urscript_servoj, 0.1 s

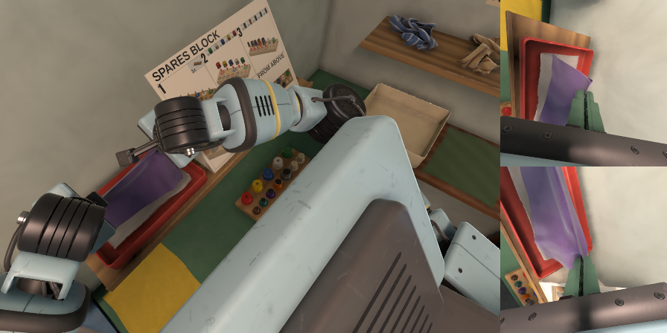R joints 124 23 -78 87 -109 92 -29, 589 -98 514, 64 1 -77, 77 1 64, 2. L joints 124 23 -77 89 71 -93 -27, 584 97 515, 65 0 -76, 76 1 65, 2. Torso joints 486. Base. Camera 195 27 969, 38 -38 -84, -76 -64 -6
servoj([2.1725, 0.4044, -1.3611, 1.5209, -1.8943, 1.6101, -0.5029]) # right
rq_move(249) # right
servoj([2.1677, 0.4092, -1.3499, 1.5486, 1.2328, -1.6244, -0.4713]) # left
rq_move(250) # left
set_torso([0.486])
set_base([0.000, 0.000, 0.0000])

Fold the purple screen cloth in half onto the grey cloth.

servoj([2.1689, 0.3987, -1.3648, 1.4976, -1.8993, 1.6013, -0.5186]) # right
rq_move(255) # right
servoj([2.1635, 0.4012, -1.3528, 1.5246, 1.2265, -1.6160, -0.4857]) # left
rq_move(249) # left
